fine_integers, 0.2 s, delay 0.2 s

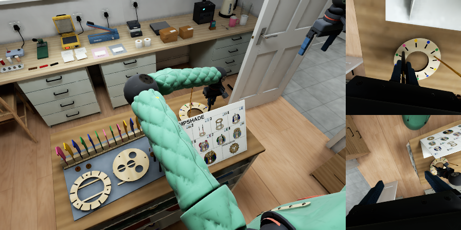R 632 -391 535, 0 0 -100, 0 100 0, 110. L 811 -84 124, 0 0 -100, 0 100 0, 12. Base. Camera 107 410 970, 61 -22 -76, -31 -95 3
63156,-39082,53457,0,-31395,-15,11000,81051,-8406,12425,18,-31388,21,1225,0,0,0

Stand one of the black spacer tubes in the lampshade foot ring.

63137,-39081,53467,0,-31396,-4,11000,80972,-8427,12343,16,-31388,22,3024,1,-17,-3
